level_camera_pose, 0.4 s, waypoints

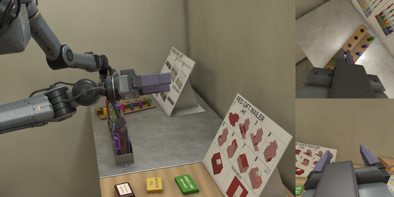R 19 324 1075, 100 -3 4, 2 -47 -88, 94. L -220 670 2173, 31 85 43, 82 0 -58, 8. Base. Camera 788, -3 32 95, 100 9 0
R505581519600497504502453412094 L445667793531585543582500442008 B500500500

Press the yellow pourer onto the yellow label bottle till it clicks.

L449644786530585543582501442000
